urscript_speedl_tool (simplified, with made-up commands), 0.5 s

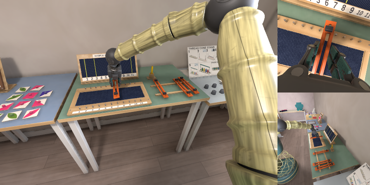R -163 418 695, -13 92 37, 98 6 20, 36. Base. Camera 514, 0 59 81, 100 0 0

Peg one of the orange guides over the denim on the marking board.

speedl(in_tool([-0.017, -0.230, 0.030, 0.16, 0.00, 0.08]), a=5)
rq_move(198)
set_base([0.000, 0.000, 0.000])
